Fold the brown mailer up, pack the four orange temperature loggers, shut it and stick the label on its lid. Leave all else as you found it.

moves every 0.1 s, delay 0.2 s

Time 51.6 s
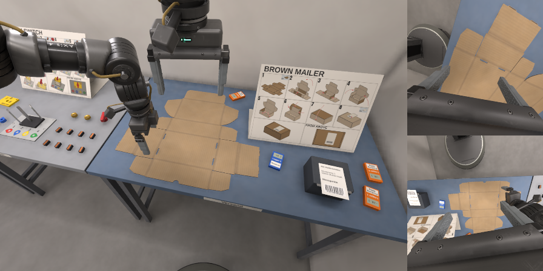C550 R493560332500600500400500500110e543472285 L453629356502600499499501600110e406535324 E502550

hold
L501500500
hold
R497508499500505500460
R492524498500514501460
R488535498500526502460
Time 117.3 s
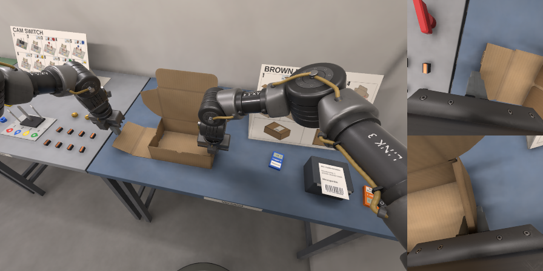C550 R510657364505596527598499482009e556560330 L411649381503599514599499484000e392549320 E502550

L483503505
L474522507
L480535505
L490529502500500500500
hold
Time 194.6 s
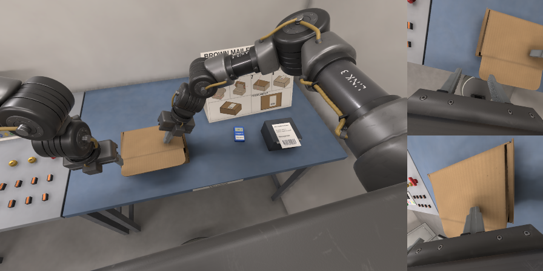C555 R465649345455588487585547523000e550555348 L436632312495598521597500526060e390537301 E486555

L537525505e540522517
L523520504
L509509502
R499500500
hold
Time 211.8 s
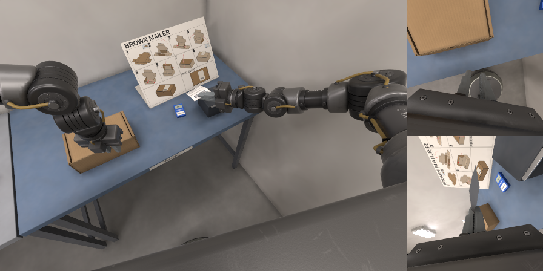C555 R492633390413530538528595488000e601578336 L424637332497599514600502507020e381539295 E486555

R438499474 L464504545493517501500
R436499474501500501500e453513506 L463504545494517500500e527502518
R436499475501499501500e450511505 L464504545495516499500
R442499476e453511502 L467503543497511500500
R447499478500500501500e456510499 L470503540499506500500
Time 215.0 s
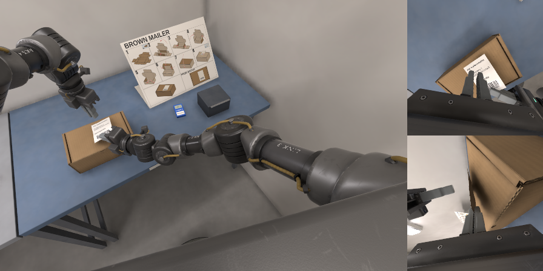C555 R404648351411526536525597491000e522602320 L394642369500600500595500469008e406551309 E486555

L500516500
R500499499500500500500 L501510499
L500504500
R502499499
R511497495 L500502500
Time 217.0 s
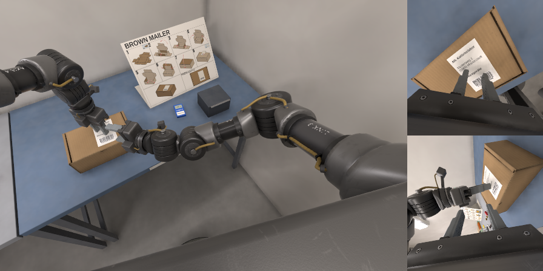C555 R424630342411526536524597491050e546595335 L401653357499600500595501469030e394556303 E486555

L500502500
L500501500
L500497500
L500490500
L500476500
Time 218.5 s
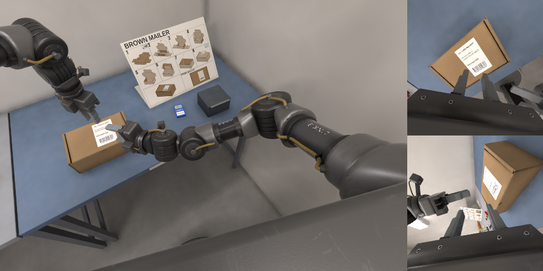C555 R424630342411526536524597491050e546595335 L401633357500600500595500469030e390540301 E486555

hold
hold
hold
hold
hold
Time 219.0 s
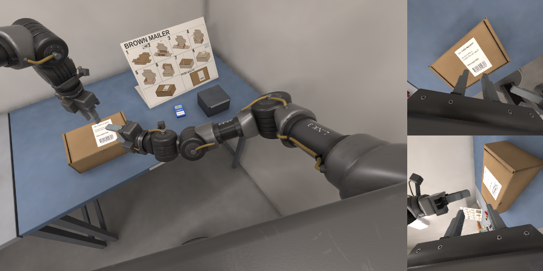C555 R424630342411526536524597491050e546595335 L401633357500600500595500469030e390540301 E486555

hold
hold
hold
hold
hold
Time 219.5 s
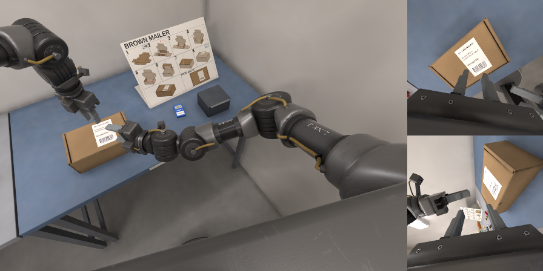C555 R424630342411526536524597491050e546595335 L401633357500600500595500469030e390540301 E486555

hold
hold
hold
hold
hold
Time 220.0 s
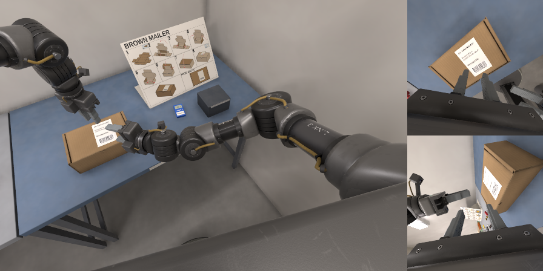C555 R424630342411526536524597491050e546595335 L401633357500600500595500469030e390540301 E486555

done
